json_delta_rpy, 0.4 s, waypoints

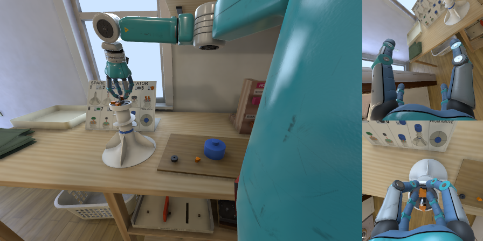R 591 -351 253, 25 -12 -96, -95 14 -26, 24, tips 0 -18 123, 18 0 123, 0 19 124, -19 0 124. L 383 254 457, 70 -53 -48, -66 -74 -15, 126, tips 0 73 123, 73 0 123, 0 -73 123, -73 0 123. Base. Head -57 26. Camera 127 -76 368, 50 -75 -43, -83 -55 0

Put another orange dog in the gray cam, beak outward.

{"right": {"position": {"x": -0.9, "y": -1.6, "z": 0.4}, "grip": 0.17, "thumb": {"thumb_x": 0.0, "thumb_y": 0.0, "thumb_z": 0.1}, "index": {"index_x": 0.3, "index_y": 0.0, "index_z": 0.1}, "middle": {"middle_x": 0.0, "middle_y": -3.9, "middle_z": -2.0}, "ring": {"ring_x": 4.0, "ring_y": 0.0, "ring_z": -2.0}}, "left": {"position": {"x": 0.3, "y": -0.2, "z": -0.1}}, "base": {"forward": 0.3, "left": 0.0, "turn_left": 0.0}}
